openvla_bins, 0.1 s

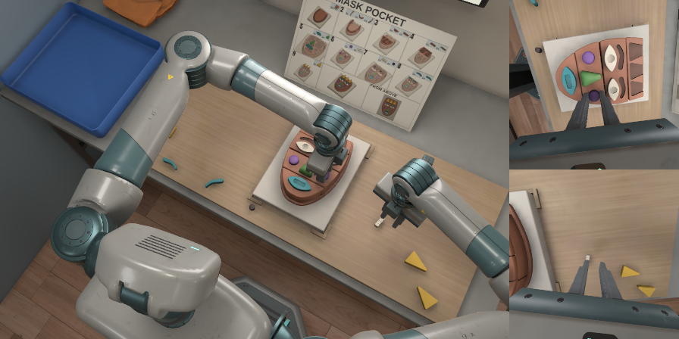R 347 124 1206, 8 40 91, 71 63 -33, 25. L 181 9 1238, 8 39 92, 51 -81 30, 26. Base. Camera 1264, -8 -39 -92

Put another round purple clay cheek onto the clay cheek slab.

128 128 128 128 128 128 51 128 128 128 128 128 128 39 128 128 128
